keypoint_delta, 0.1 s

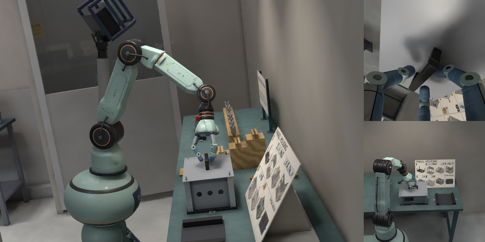R 20 610 1787, -10 91 -41, 99 8 -8, 35, tips 0 -26 147, 21 13 146, -22 13 146. Base. Camera 1636, -3 24 97, 99 13 0

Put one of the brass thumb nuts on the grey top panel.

R500486500497500500506500500t500500500i500500500m499500500 B500500500
